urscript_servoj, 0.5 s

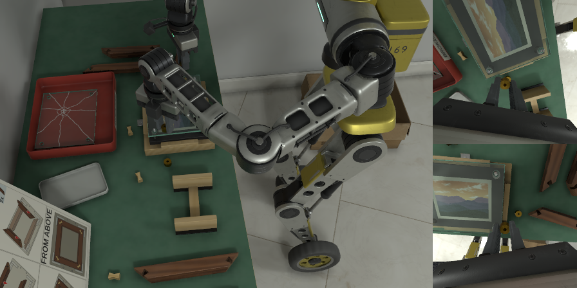R joints 101 23 -104 93 -81 80 -134, 456 -67 964, 1 0 -100, 36 -93 0, 19. L joints 76 32 -69 84 -103 102 108, 507 164 962, 0 0 -100, -86 51 0, 19. Torso joints 417. Base. Camera 424 892 1834, -4 -61 -80, -100 6 0
servoj([1.7560, 0.4101, -1.8077, 1.6222, -1.4142, 1.3965, -2.3330]) # right
rq_move(211) # right
servoj([1.3286, 0.5575, -1.2029, 1.4726, -1.8009, 1.7823, 1.8858]) # left
rq_move(211) # left
set_torso([0.417])
set_base([0.000, 0.000, 0.0000])

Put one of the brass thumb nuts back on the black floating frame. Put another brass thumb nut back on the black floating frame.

servoj([1.7183, 0.3796, -1.7812, 1.6974, -1.4500, 1.3970, -2.7415]) # right
rq_move(255) # right
servoj([1.3375, 0.4207, -1.1872, 1.2730, -1.8634, 1.7738, 2.7180]) # left
rq_move(255) # left
set_base([0.000, 0.000, 0.0006])
